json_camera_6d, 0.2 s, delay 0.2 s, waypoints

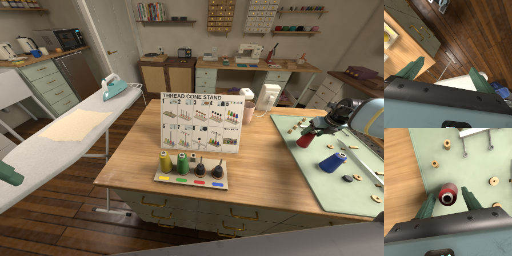R 620 28 666, 4 49 87, 99 8 -9, 64. L -415 126 240, 0 74 67, -86 35 -38, 110. Base. Camera 565, 0 -74 -67
{"right": {"position": [0.620, 0.028, 0.666], "rotation": [0.112, -0.867, 0.486, 0.993, 0.076, -0.093], "gripper": 0.064}, "left": {"position": [-0.415, 0.126, 0.240], "rotation": [0.514, 0.574, -0.638, -0.858, 0.348, -0.378], "gripper": 0.110}, "base": [0.000, 0.000, 0.000]}

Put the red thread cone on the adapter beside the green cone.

{"right": {"position": [0.619, 0.037, 0.674], "rotation": [0.111, -0.869, 0.483, 0.993, 0.075, -0.093], "gripper": 0.027}, "left": {"position": [-0.415, 0.125, 0.240], "rotation": [0.513, 0.571, -0.641, -0.858, 0.350, -0.375], "gripper": 0.110}, "base": [0.000, 0.000, 0.000]}
